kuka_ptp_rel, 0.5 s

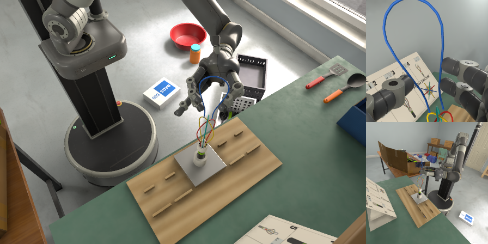R joints -43 37 -6 98 126 -104 94, 678 137 350, 62 -78 -3, -75 -59 -29, 34, tips 0 -30 176, 30 27 178, 0 28 178, -30 99 175. Torso joints 733. Base. Camera 930 -173 841, -43 36 -83, 62 78 2

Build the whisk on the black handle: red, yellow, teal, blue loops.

PTP_REL {A1 -0.83, A2 5.05, A3 -1.10, A4 0.32, A5 -0.02, A6 1.32, A7 4.64}
GRIP(19.4)
